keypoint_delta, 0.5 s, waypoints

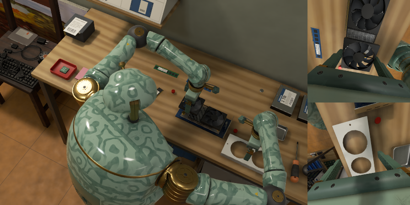R 446 1339 675, 0 100 1, 47 -1 88, 110. L 207 1327 889, -2 100 0, -48 -1 -88, 91. Base. Camera 1419, 2 83 56, 100 -2 0

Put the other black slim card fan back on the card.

R509535491503499497501501498 L517526496508500508496500490 B500500500
